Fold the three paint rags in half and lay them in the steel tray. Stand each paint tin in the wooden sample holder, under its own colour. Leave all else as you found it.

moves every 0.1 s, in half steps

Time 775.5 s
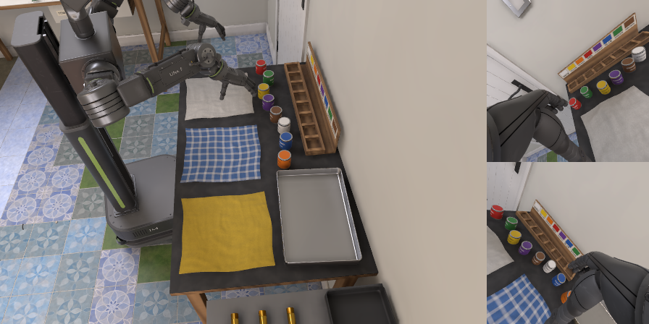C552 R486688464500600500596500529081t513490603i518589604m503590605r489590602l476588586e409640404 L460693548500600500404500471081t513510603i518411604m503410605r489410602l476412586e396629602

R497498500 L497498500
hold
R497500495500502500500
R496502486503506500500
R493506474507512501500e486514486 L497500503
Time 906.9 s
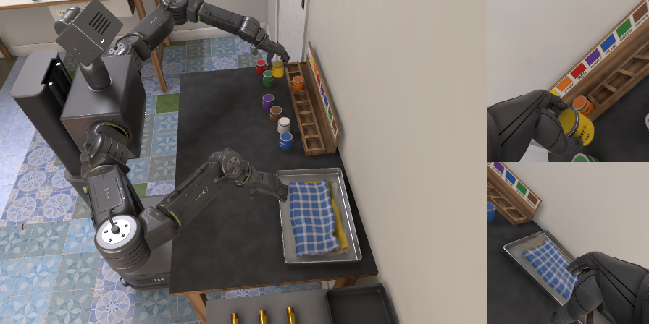C552 R507714383506600500600494508072t513497604i517582605m503582605r489582602l477582589e429666325 L526721542508600500401508493039t513486604i518434605m503436605r490442602l477440592e428669566

L579500554t501483497i500511499m501506499
L578508553
L572522548
L561536542t501483497
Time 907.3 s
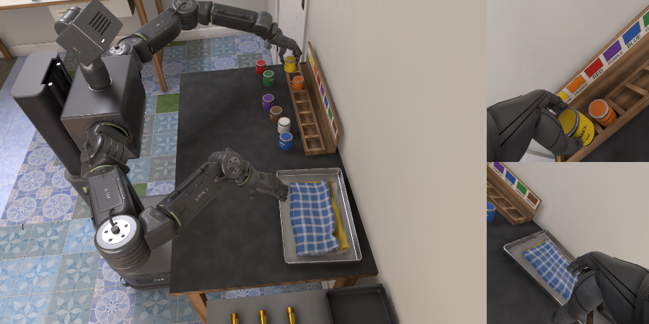C552 R507713383506600500600494508072t513497604i517582605m503582605r489582602l477582589e429666325 L539723550508600500401508493039t513486604i518434606m503436605r490442602l477440592e437671560

L544548531
L528552520
L512546510t501484497i499510498
L505536507t501485497
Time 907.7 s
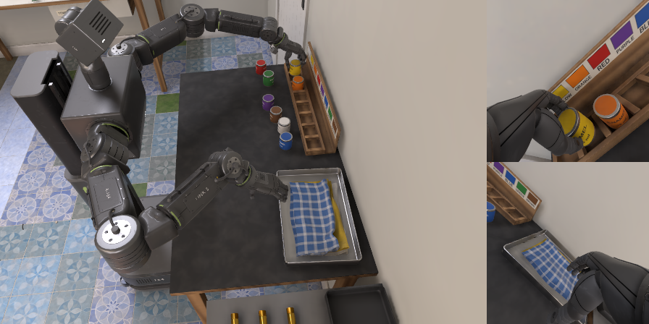C552 R507714383506600500600494508072t513497604i517582605m503582605r489582602l477582589e429666325 L544731553508600500401508493039t513487604i518434605m503436605r490442602l477440592e443676555

L500522503
Lt501484497
Lt501481496i499511498
Lt501480496i499512498m500507498
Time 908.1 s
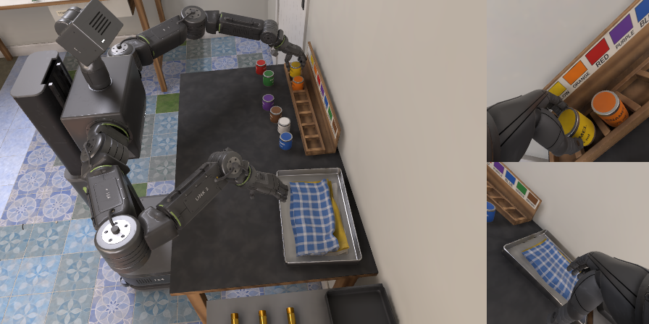C552 R507713383506600500600494508072t513497604i517582605m503582605r489582602l477582589e429666325 L544733554508600501401508493039t512487604i518434605m503436605r490442602l477440592e444677555

Lt501479496
hold
L497500500
L497504500
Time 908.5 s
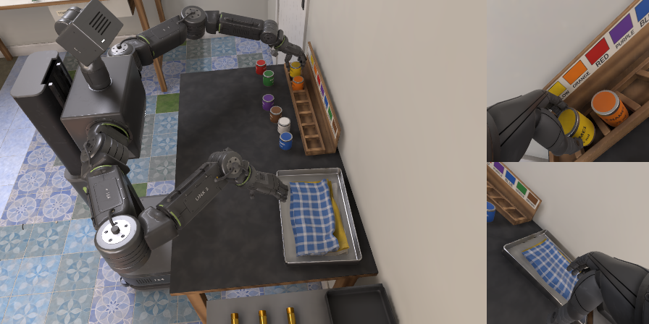C552 R507713383506600500600494508072t513497604i517582605m503582605r489582602l477582589e429666325 L544733554508600501401508492039t512486604i518434605m503436605r490442602l477440592e444677555

L498508499t502481496
L498512499
L497512500
L497512500
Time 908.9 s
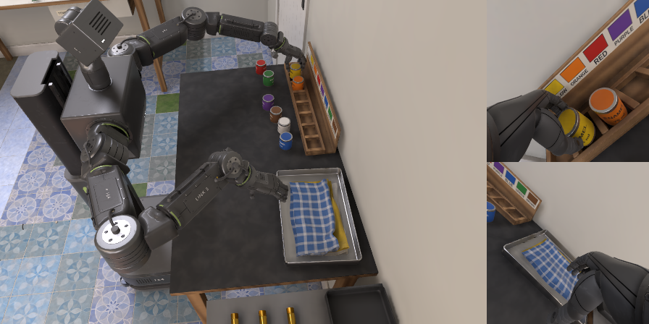C552 R507714383506600500600494508072t513497604i517582605m503582605r489582602l477582589e429666325 L544736554508600501401508492039t513487604i518434605m503436605r490442602l477440592e444678554

L497512500
L498512499e505502494
L498512499
L497510497
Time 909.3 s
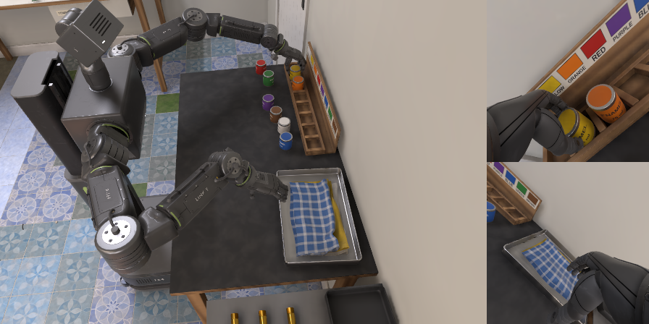C552 R507714383506600500600494508072t513497604i517582605m503582605r489582602l477582589e429667325 L544738554508600501401508492039t513487604i518434605m503436605r490442602l477440592e444679554

L496506499
L496506499
L497506500
L497506500
